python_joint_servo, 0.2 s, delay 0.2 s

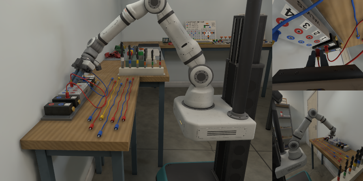R joints 13 28 100 61 46 -106, 686 2 107, 46 54 -70, -76 64 0, 13. Torso joints 362. Base. Camera 397 1028 411, -2 -94 -33, -100 3 -2
arm.servo_j([0.224, 0.497, 1.747, 1.072, 0.805, -1.842])
arm.gripper.move(0.013)
torso.move(0.362)
base.move(0.000, 0.000, 0.000)

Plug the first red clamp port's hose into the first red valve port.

arm.servo_j([0.228, 0.524, 1.761, 1.114, 0.798, -1.906])
arm.gripper.move(0.000)
